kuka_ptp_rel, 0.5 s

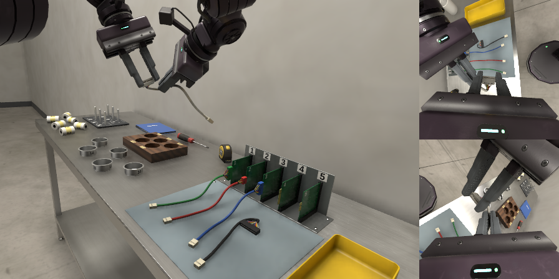R joints 14 122 -21 122 -12 43 -148, 452 -264 320, 33 69 -64, 76 20 62, 5. L joints 119 -3 -95 83 -53 29 -128, 409 -241 336, -2 -50 -87, -64 68 -37, 27. Torso joints 781. Camera -124 -493 378, 94 18 -29, 21 -98 6

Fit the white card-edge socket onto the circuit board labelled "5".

R: GRIP(19.9)
L: PTP_REL {A1 0.01, A2 0.03, A3 0.01, A4 0.06, A5 0.00, A6 -0.02, A7 0.02}
L: GRIP(0.0)
